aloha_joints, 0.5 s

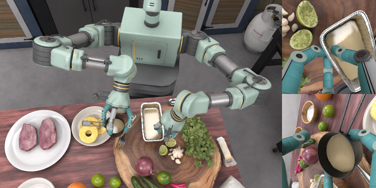R joints 123 25 -100 128 -146 111 73, 505 -93 165, 74 -9 -66, -66 8 -75, 77, tips 0 -45 146, 41 22 147, -42 22 147. L joints 108 37 -90 108 -101 98 -35, 468 103 101, 6 -25 -97, 22 -94 26, 6, tips 0 12 146, 7 -6 146, -9 -8 145. Torso joints 270. Camera 845 38 1019, -51 -4 -86, -12 99 2
[1.889, 0.651, -1.563, 1.880, -1.769, 1.707, -0.610, 0.04, 0.000, 0.012, 0.146, 0.007, -0.006, 0.146, -0.009, -0.008, 0.145, 2.147, 0.445, -1.745, 2.240, -2.546, 1.933, 1.280, 0.54, 0.000, -0.045, 0.146, 0.041, 0.022, 0.147, -0.042, 0.022, 0.147, 0.270]

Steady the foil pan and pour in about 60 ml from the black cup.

[1.890, 0.651, -1.563, 1.880, -1.769, 1.708, -0.609, 0.00, 0.000, 0.007, 0.144, 0.005, -0.002, 0.143, -0.007, -0.004, 0.144, 2.204, 0.110, -1.638, 2.297, -2.458, 2.206, 1.567, 0.44, 0.000, -0.045, 0.146, 0.022, 0.019, 0.144, -0.022, 0.018, 0.144, 0.270]
